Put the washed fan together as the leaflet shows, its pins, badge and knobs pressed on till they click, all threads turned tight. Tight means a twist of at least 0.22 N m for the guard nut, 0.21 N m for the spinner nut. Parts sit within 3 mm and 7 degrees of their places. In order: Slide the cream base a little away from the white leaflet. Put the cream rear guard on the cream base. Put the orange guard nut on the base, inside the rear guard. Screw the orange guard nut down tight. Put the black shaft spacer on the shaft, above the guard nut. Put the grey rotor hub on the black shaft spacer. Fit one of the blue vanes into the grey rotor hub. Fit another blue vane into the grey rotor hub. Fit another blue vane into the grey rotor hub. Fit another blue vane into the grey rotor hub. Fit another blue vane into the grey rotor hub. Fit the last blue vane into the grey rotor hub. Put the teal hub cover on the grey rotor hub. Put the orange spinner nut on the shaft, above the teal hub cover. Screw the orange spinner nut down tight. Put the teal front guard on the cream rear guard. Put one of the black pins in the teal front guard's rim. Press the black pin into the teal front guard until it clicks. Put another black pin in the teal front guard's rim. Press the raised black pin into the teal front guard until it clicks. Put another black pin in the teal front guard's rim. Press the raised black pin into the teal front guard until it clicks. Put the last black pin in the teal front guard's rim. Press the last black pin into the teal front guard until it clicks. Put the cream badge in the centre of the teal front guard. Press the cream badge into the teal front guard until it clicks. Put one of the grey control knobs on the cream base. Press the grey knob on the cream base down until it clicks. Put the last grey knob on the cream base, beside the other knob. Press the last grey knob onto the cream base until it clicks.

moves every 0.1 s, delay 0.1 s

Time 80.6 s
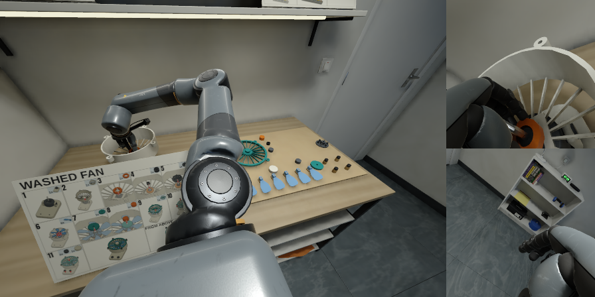C540 R609571188499600500597501525096t517487622i529606623m506607625r482607621e531532109 L396608381500600500564500423040t517483623i526426624m506428624r487460564e490534355 E576540

L500500501501549500500r500500497
L500500501501554500500r500500497
L500500500501555499500
L500500500501556499500r500499497
L500500500501553499500t501491499i500504500m500504499r500500498
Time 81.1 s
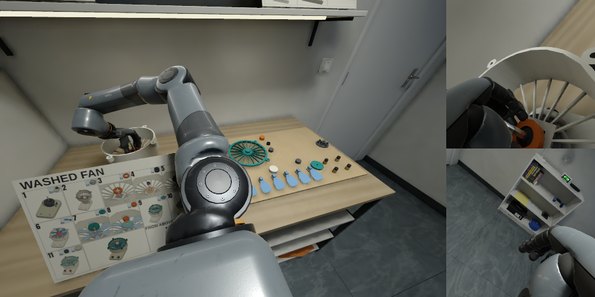C540 R609571188499600500597501525096t517487622i529606623m506607625r482607621e531532108 L396608381500600500472500404039t516484623i526427624m506428625r487460559e465532347 E576540

L500500499501543500500t500497500i500501500m500501500r500500501
L500500499501528500500t500501500i500499500m500499500
L500500499500505500500t500502500m500499500
L500500500500483500500t500502500i500498500m500498500
L501500501499464500500t500502500i500498500m500498500
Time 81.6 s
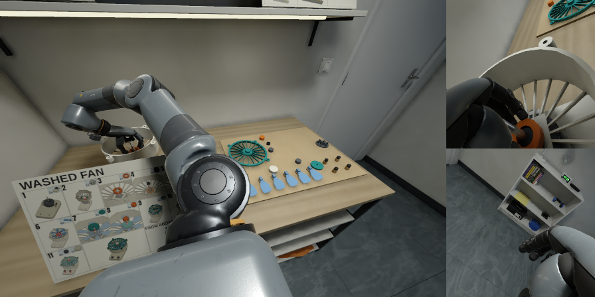C540 R609571188499600500597501525096t517487622i529606623m506607625r482607621e531532108 L396608381500600500444500417044t517486623i526425625m506426625r487460560e457534343 E576540

L501500501499451500500t500503500i500496500m500497500
L500500500500446500500t500502500m500497500
L500500500500444500500t500501500m500496500r500500502
L499500500499445500500t500499500r500500504e554505516
L500500500499447501500t500496500i500503500m500504499r500500506
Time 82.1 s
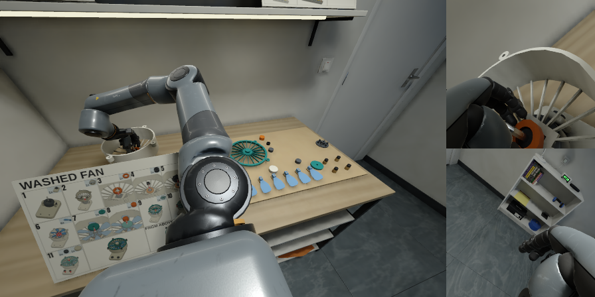C540 R609571188499600500597500525096t517487622i529606623m506607625r482607621e531532109 L396608382501600501537500407050t516488623i526421625m506421625r487460562e482533353 E576540

L500500500499458501500t500494500i500505500m500506499
L500500501499472500500t500494500
L499500500499495500500t501500500i500505500m500505500
L500500501500516500500t501501500i500505500m500499500
L500501501500536500500t501500500i500501500m500499500
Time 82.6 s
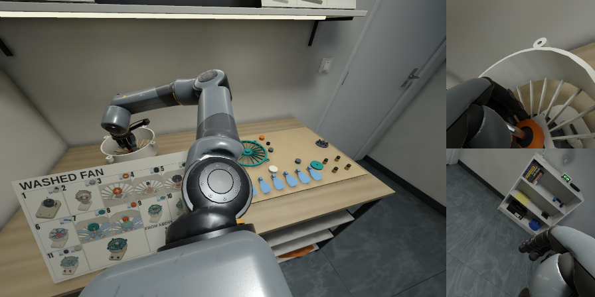C540 R609571188499600500597501525096t517487622i529606623m506607625r482607621e531532108 L396608381500600500564500423042t517485624i526427625m506427625r487460567e490534355 E576540

L501501500500549500500t500494500i500501500m500501500
L500500499501555500500t500490499i500503499m500505499r500500497
L500500499501556500500t500488499i500506499m500506499
L500500499501556499500r500500497
L499499499501554499500t500492499m500504499
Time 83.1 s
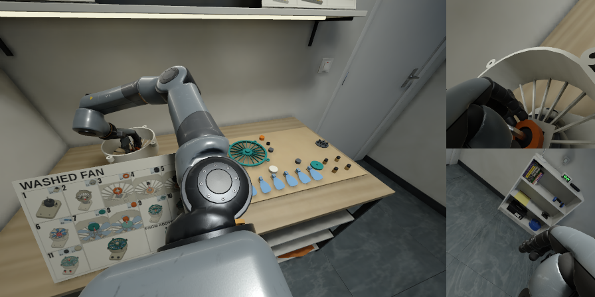C540 R609571188499600500597501525096t517487622i529606623m506607625r482607621e531532109 L396609382500600499472499404039t517483624i526427625m506427625r487460564e465532347 E576540

L499499499501543499500t500497500i500501500m500501500r500500501
L499499499501529500500t500501500i500499500m500499500
L499499500500506500500t499502500i500499500m500499500
L499500500500484500500t499503500i500498500m500498500
L500500501500464500500t500503500i500498500m500498500
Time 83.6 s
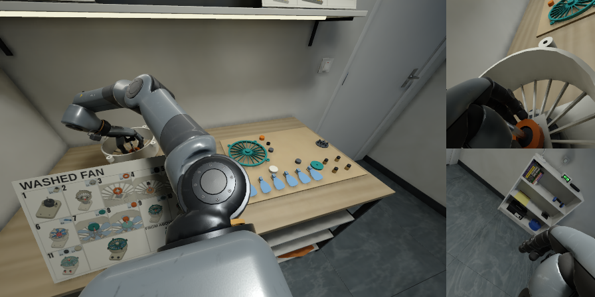C540 R609571188499600500597501525096t517487622i529606623m506607625r482607621e531532108 L396609381501600500443500417043t517485624i526424625m506425625r487460565e456534342 E576540

L500500501499451500500t500503500i500497500m500496500
L500500500499445500500t500501500i500497500
L500500500499445501500i500497500m500497500r500500501
L500500500499445501500r500500502e553505516
L500500500499448500500t500496500i500504500m500504500
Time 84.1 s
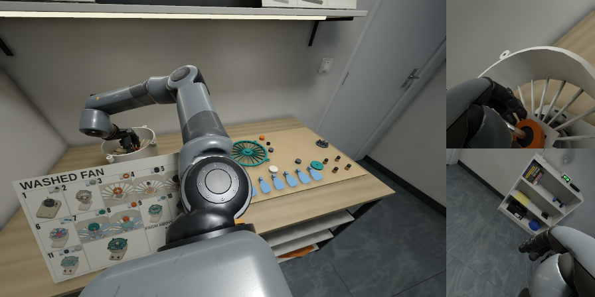C540 R609571188499600500597501525096t517487622i529606623m506607625r482607621e531532108 L395609381500600500537500407050t517487624i527420625m506421625r487460566e482533353 E576540

L501501500500457500500t500494500m500506500
L501500501500473501500i499505500
L500500501499496501500t500500499i499506500m500506500
L500501501499517500500t500501500i499506500m500506500
L500501501500536499500t500498499i500501499m500501499
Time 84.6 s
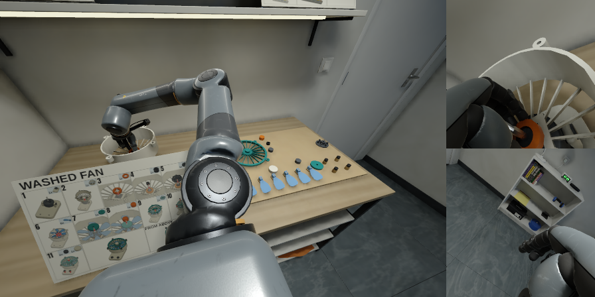C540 R609571188499600500597501525096t517487622i529606623m506607625r482607621e531532108 L395608381500600500564500423041t517485624i526427625m506428625r487460566e490534354 E576540

L500500500500549499500t500493499i500501499m500501498r500500499
L500500499501555500500t500488498i500502499m500502498r500500497
L500500500502557500500t500487499i500505500m500505499
L500500500501557499500r500500497
L500500500501555499500t499492499i500504499m500504499
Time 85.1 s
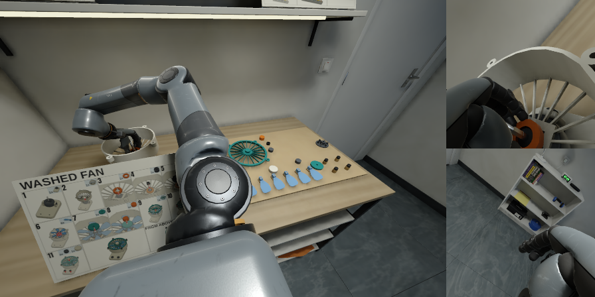C540 R609571188499600500597501525096t517487622i529606623m506607625r482607621e531532109 L396609381500600500473500404039t518483624i526427625m506427625r487459563e465532347 E576540

L499500500501544500500t500497499i500501499m500501499r500500501
L499500500501528500500t500501500i500499500m500499500
L500500500500506500500t500502500i500499500m500499500
L500500500500484500500t499502500i500498500m500498500
L500500501500465500500t500503500i500497500m500497500
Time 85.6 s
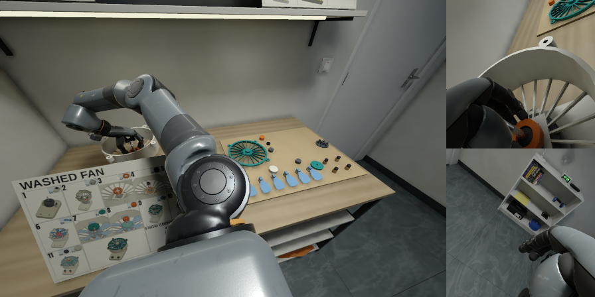C540 R609571188499600500597501525096t517487622i529606623m506607625r482607621e531532108 L396609381500600500444500417043t518485623i526425625m506425625r487459564e457534343 E576540

L500500501500451500500i500497500
L500499500499446500500t500501500
L501500500499445500500t499500500i500498500m500497500r500500501e553502520
L501500500499445500500r500500502
L500501500499448500500t499496500i500503500m500503500
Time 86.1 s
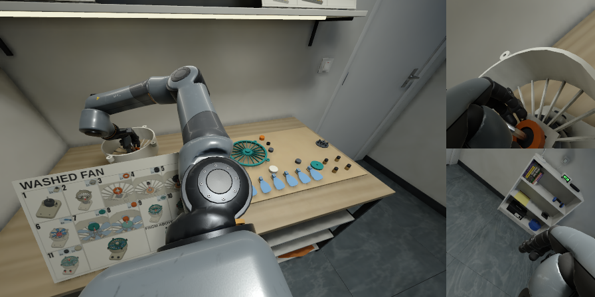C540 R609571188499600500597501525096t517487622i529606623m506607625r482607621e531532108 L396609381501600500537500407049t517487623i526421625m506421625r487460565e482533353 E576540

L500500500499458501500t499494500i500505500m500505500
L500500500499470501500m500505500r500500501
L500500501500485501500t500501500i500505500m500505500
L500501502500495500500t501501500i500501500m500505500
Lm500505500
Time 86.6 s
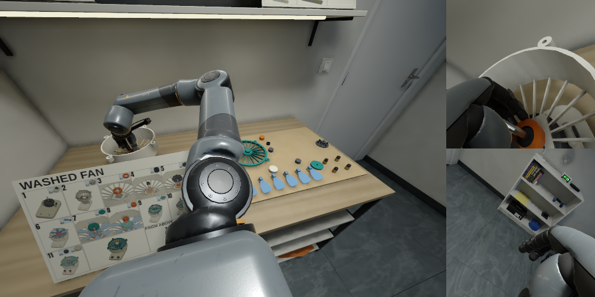C540 R609571188499600500597501525096t517487622i529606623m506607625r482607621e531532108 L395608381500600501576501435042t516485624i526426625m506428625r487460567e494535355 E576540

Lt501496500i500501500m500500499
L501501501500502500500t501490499i500504499m500501499r500500498
L501501501500511500500t501486499i500506499m500503499r500500497
L501500501500522500500m500504499
L500501501500537500500m500505499r500500497
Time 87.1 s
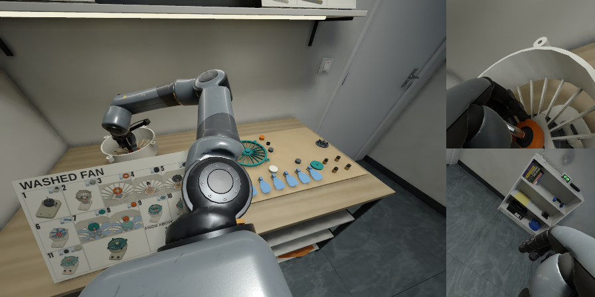C540 R609571188499600500597501525096t517487622i529606623m506607625r482607621e531532109 L396608381500600500564500423039t516483624i526427625m506428624r487459564e490534355 E576540

L500501501500549500500r500500497
L500500500501555500500r500500497
L500501500501556499500t501489498r500500497
L501501500501556499500
L500500499501553499500t501492499i500504499m500504499
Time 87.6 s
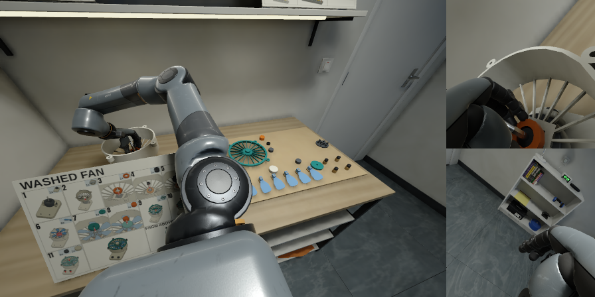C540 R609571188499600500597501525096t517487622i529606623m506607625r482607621e531532109 L396609382500600500472500404039t516483624i526427625m506428625r487459560e464532347 E576540

L500500499501542499500t500497500i500501500m500501500r500500501
L500500499501527500500t500501500i500499500m500499500
L500500499500505500500i500499500m500499500
L500500499500483500500t500502500i500498500m500498500
L501500500500464500500t500503500i500498500m500498500
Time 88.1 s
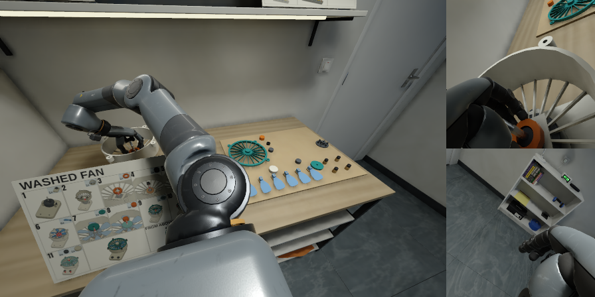C540 R609571188499600500597501525096t517487622i529606623m506607625r482607621e531532108 L396609381501600500443500418043t516485624i526425625m506426625r487459561e456534342 E576540

L501500501499451500500t500505500i500495500m500494500r500500501
L500500501499446500500t501502500m500494500r500500503
L499500500499445501500t501500500m500496500r500500504
L499500500499444501500t501498500r500500504e556506517
L500500500499447500500t500496500i500503500m500504500r500500503
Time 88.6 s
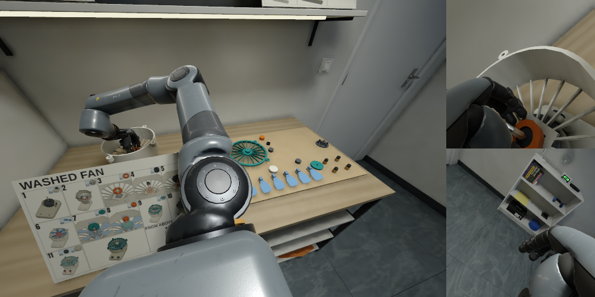C540 R609571188499600500597501525096t517487622i529606623m506607625r482607621e531532108 L396609381501600500536500407051t517488624i527420625m506420625r487460565e482533353 E576540

L500500500500457500500t500494500i500505500m500505500
L500500501500472501500m500506500
L500500501499495501500t500495500i500505500m500506500
L500500501499517500500t501501500i500505500m500506500
L500501501500537500500i500505500m500501500
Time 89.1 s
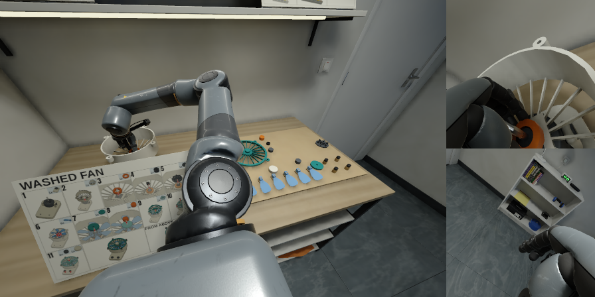C540 R609571188499600500597501525096t517487622i529606623m506607625r482607621e531532108 L395609381500600500564500423041t516484624i526426625m506427625r487459566e490535355 E576540

L500501500501549500500t500496500i500501500m500502499
L501500500501555500500t500490499i500501500m500503499r500500498
L501500499501557499500t500487498i500503499m500505498r500500497
L501500499501556499500i500505499
L500500499501553499500t500492499i500504499m500504499
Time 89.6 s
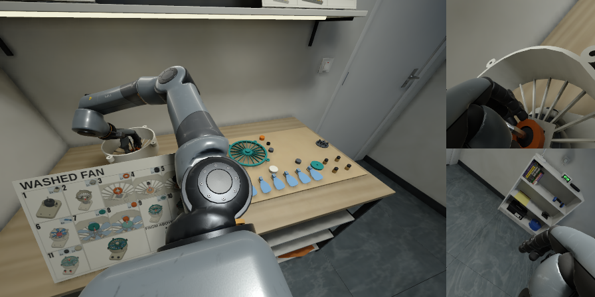C540 R609571188499600500597501525096t517487622i529606623m506607625r482607621e531532108 L396609381500600500472500404039t516482623i526426625m506427625r487459564e465532347 E576540

L500499499501543500500t500498500i500501500m500501500r500500501
L500499499500527500500t500501500i500499500m500499500
L500500499500504500500t500502500i500499500m500499500
L500500500500483500500t500503500i500498500m500498500r500500501
L501499501500464500500t500503500i500498500m500498500
